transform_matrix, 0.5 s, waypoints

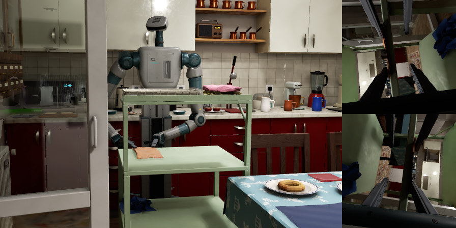R 431 -221 772, 92 36 -14, 15 0 99, 64. L 425 -103 773, 94 -31 -15, -16 0 -99, 64. Base. Camera 2793 -467 1301, -97 20 -12, 20 98 1
right matrix: -0.355 0.151 0.923 0.431 0.933 -0.003 0.359 -0.221 0.057 0.989 -0.140 0.772; gripper: 0.064
left matrix: -0.307 -0.156 0.939 0.425 -0.950 -0.002 -0.311 -0.103 0.050 -0.988 -0.148 0.773; gripper: 0.064
base: 0.000 0.000 0.000

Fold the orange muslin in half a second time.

right matrix: -0.354 0.162 0.921 0.419 0.933 0.003 0.359 -0.221 0.055 0.987 -0.152 0.771
left matrix: -0.301 -0.161 0.940 0.421 -0.952 0.000 -0.305 -0.103 0.049 -0.987 -0.153 0.771
